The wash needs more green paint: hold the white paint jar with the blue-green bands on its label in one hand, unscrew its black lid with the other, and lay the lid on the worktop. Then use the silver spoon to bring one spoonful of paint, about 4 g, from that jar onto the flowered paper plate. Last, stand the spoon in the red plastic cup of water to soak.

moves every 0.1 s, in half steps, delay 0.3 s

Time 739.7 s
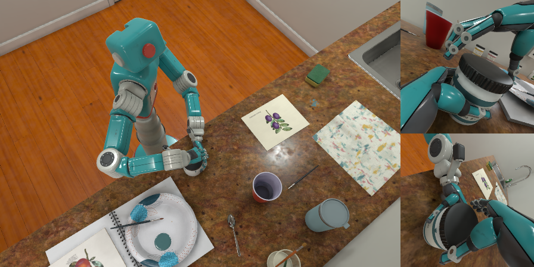C564 R491739342500600499584501554063t510483577i514579577m503579577r492579575l481577561e426717331 L491749341448519417415500553063t511507581i515430582m503433584r492432581l481431567e480746432

R501498504502588499500
R501498504502588499500
R500498503500588500500
R501498502500586500500
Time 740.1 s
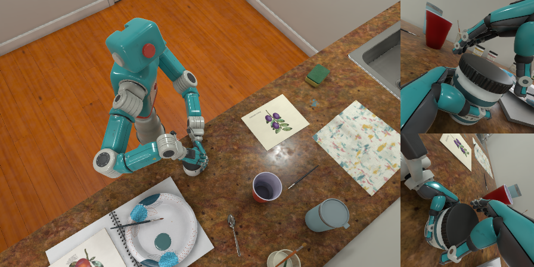C564 R491739342499600499600501493063t510483577i514579577m503579577r492579575l481577561e423718331 L491749341448519417415501553063t511507581i515430582m503433584r492432581l481431567e480746432

R501498502499582498500
R500498500499566498500
R498498501502544499500e528478505
R497500503502522499500
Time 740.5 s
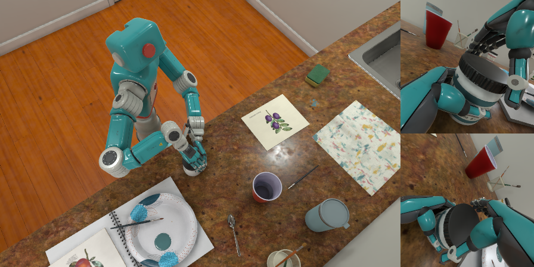C564 R492739342499600500576500435063t510483577i514579577m503579577r492579575l481577561e431713330 L491749341448519417415501553063t511507581i515430582m503433584r492432581l481431567e480746432

R497498503500508500500 Lt498454496r501512501
hold
hold
Rt500502501i500494503m500496503r500496503l500496503
